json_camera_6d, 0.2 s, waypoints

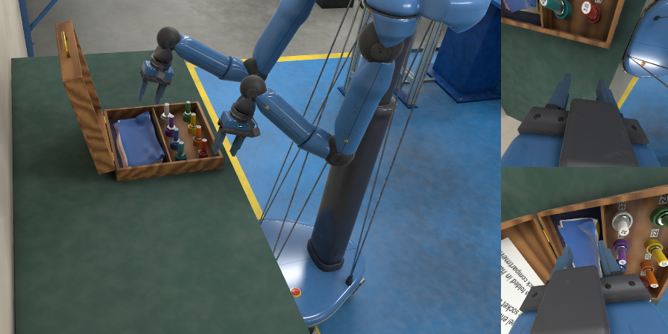R -343 -234 1833, -38 76 52, 87 11 47, 50. L -79 -53 1665, -39 76 52, 87 11 48, 50. Base. Camera 1162, 11 -76 -64
{"right": {"position": [-0.343, -0.234, 1.833], "rotation": [-0.302, -0.638, 0.708, 0.874, 0.111, 0.473], "gripper": 0.050}, "left": {"position": [-0.079, -0.053, 1.665], "rotation": [-0.309, -0.636, 0.707, 0.869, 0.112, 0.481], "gripper": 0.050}, "base": [0.000, 0.000, 0.000]}

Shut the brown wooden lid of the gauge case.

{"right": {"position": [-0.357, -0.238, 1.836], "rotation": [-0.301, -0.639, 0.708, 0.874, 0.112, 0.473], "gripper": 0.050}, "left": {"position": [-0.079, -0.053, 1.665], "rotation": [-0.309, -0.636, 0.707, 0.870, 0.112, 0.481], "gripper": 0.050}, "base": [-0.011, 0.008, 0.000]}
